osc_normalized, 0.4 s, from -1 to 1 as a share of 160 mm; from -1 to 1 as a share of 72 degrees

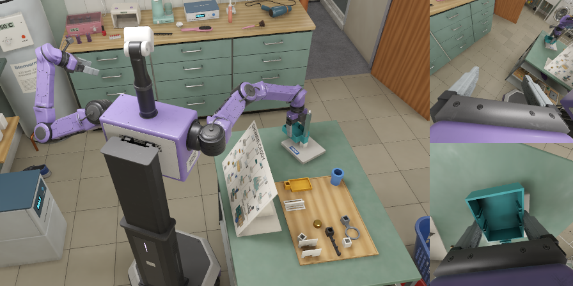R 582 -492 79, -12 -14 -98, 79 -61 -1, 83. L 316 452 419, 61 -50 -62, -57 -82 10, 94. Base. Camera -881 -658 1419, 65 28 -70, 36 -93 -3

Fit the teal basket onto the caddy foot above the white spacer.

[0.001, 0.006, -0.003, 0.000, 0.000, 0.000, -0.98, 0.000, 0.000, 0.000, 0.000, 0.000, 0.000, -1.00, 0.000, 0.000, 0.000]
